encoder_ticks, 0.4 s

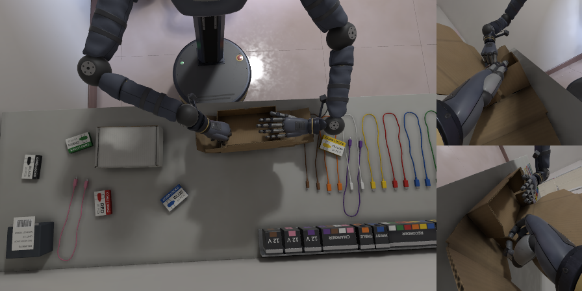R joints 73 31 -91 93 76 -39 -36, 559 -8 841, 38 1 -93, -2 100 1, 0, tips 17 37 106, 19 51 108, 6 45 63, -10 43 56, -22 42 51. L joints 48 44 -59 59 133 -83 -94, 510 225 807, -16 -48 -86, 0 87 -49, 28, tips 52 -105 74, 26 -143 97, 4 -153 102, -18 -145 98, -39 -125 83. Torso joints 664. Base. Camera 712 -42 1778, -14 2 -99, 9 100 1
2880,2402,1010,3109,2915,1609,1643,0,17,37,106,19,51,108,6,45,63,-10,43,56,-22,42,51,2597,2548,1382,2717,3561,1103,980,28,52,-105,74,26,-143,97,4,-153,102,-18,-145,98,-39,-125,83,664,0,0,2048

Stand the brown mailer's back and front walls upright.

2880,2398,1011,3100,2922,1607,1636,3,17,32,107,18,57,108,6,45,63,-10,43,56,-22,42,51,2594,2540,1374,2701,3551,1102,977,33,60,-100,77,26,-143,97,4,-153,102,-18,-145,98,-40,-122,86,663,0,0,2048
